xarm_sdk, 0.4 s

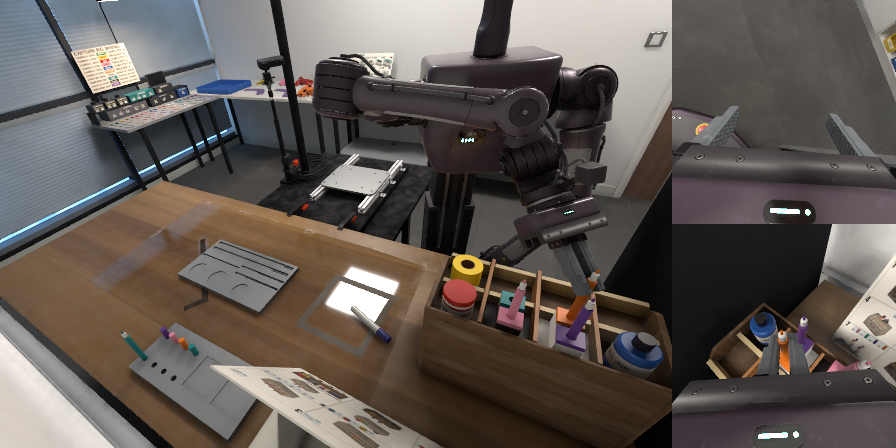R 571 31 1202, 71 28 -64, 36 -93 0, 11. L 18 271 614, -20 66 -72, 71 61 36, 110. Base. Camera 906 -270 1576, -79 -13 -60, -9 99 -10
right.set_servo_cartesian([570.7, 30.6, 1202.0, -179.9, -50.0, 21.1])
right.set_gripper_position(82)
left.set_servo_cartesian([17.7, 271.4, 614.3, 153.7, -36.5, 146.8])
left.set_gripper_position(850)
base.move(0.0, 0.0, 0.0)

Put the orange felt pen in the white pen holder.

right.set_servo_cartesian([571.4, 30.2, 1191.9, -179.8, -50.0, 21.0])
right.set_gripper_position(0)
left.set_servo_cartesian([17.7, 271.5, 614.2, 153.6, -36.5, 146.8])
base.move(0.1, -0.1, 0.0)
